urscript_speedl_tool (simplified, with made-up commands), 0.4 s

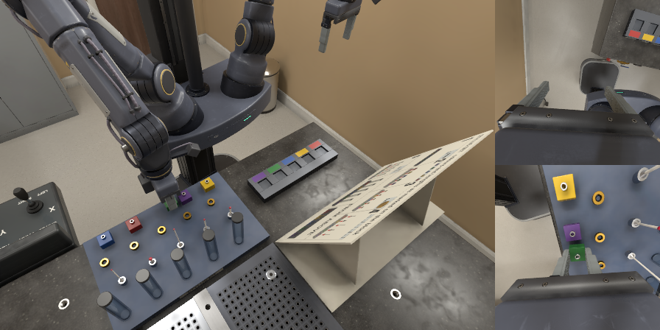R -200 611 400, 0 100 0, 53 0 -85, 29. L 264 425 847, 0 100 0, -74 0 -67, 110. Base. Camera 664, 0 77 64, 100 0 0

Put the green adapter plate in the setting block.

right: speedl(in_tool([0.062, 0.012, -0.192, 0.01, 0.00, -0.03]), a=5)
right: rq_move(255)
left: speedl(in_tool([-0.001, -0.001, 0.000, 0.00, 0.00, 0.00]), a=5)
left: rq_move(0)
set_base([0.000, 0.000, 0.000])
